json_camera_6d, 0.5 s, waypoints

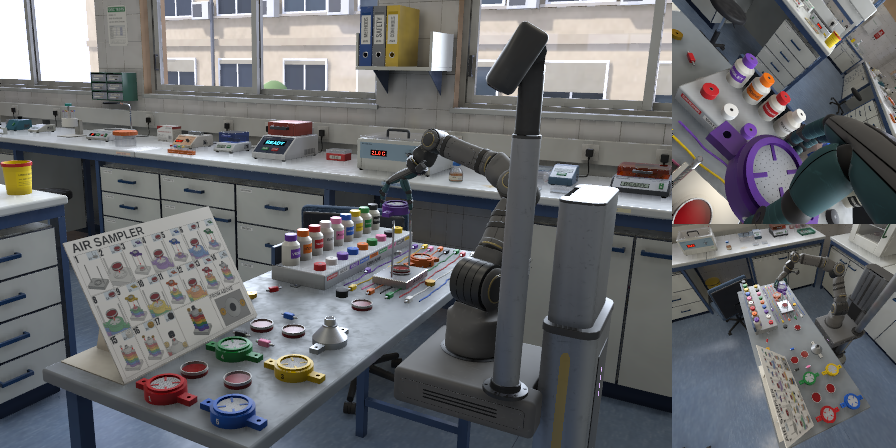R 175 -56 1845, -2 97 24, -86 -13 49, 74, tips 11 -4 104, 18 83 106, 3 82 105. Base. Camera 606, 1 -97 -24
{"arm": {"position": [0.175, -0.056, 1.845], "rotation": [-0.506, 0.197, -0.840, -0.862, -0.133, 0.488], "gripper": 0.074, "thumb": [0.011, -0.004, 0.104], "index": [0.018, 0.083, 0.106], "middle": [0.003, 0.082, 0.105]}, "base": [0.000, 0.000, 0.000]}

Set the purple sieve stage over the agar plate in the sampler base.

{"arm": {"position": [0.193, -0.048, 1.836], "rotation": [-0.505, 0.169, -0.846, -0.863, -0.131, 0.489], "gripper": 0.059, "thumb": [0.012, 0.015, 0.106], "index": [0.017, 0.070, 0.108], "middle": [0.003, 0.075, 0.105]}, "base": [0.000, 0.000, 0.000]}
